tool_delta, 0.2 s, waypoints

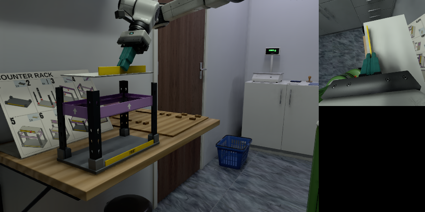R -113 24 814, -32 81 -49, -83 0 55, 3. Base. Camera 318, 0 18 98, 100 0 0

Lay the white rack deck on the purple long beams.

R499494518500500500497 B500500500
